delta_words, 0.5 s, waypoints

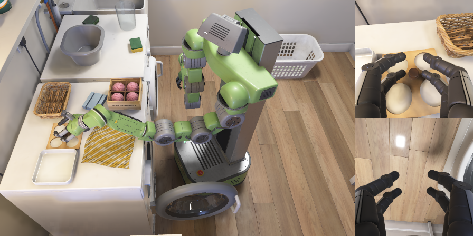R 55 1485 1442, -1 100 3, -98 0 -20, 50, tips 18 -33 146, 18 33 147, -18 33 147, -18 -33 146. L -508 1021 713, -81 57 12, 14 0 99, 30, tips 18 23 146, 18 -22 146, -18 -23 146, -18 23 146. Base. Camera 1914, 0 79 61, 100 0 0

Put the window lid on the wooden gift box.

R right 0 tipaway 0 open 1t500500500i500500500m500500500r500499501 L right 0 close 5t500497501i500502501m500503501r500497501
